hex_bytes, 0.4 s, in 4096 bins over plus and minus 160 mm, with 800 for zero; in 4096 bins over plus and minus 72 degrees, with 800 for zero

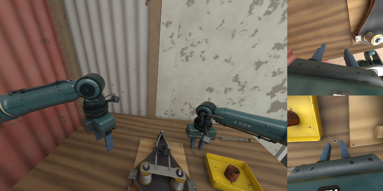R 256 424 350, 1 100 1, -99 1 12, 28. L -142 292 262, 0 100 1, 77 0 -64, 60. Base. Camera 468, 0 40 92, 100 0 0

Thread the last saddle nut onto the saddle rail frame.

8097FA8757FF8047F9C7C800800800800800800738800800800
